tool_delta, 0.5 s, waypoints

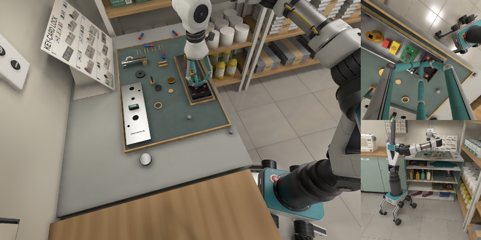R 33 551 526, 4 100 -4, 27 -5 -96, 0, tips 0 -8 199, 4 4 199, -4 3 199. Base. Camera 1466, -6 84 53, 100 7 0

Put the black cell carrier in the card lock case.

R500498509495500499509t500514495i484489492m514490492 B500500500
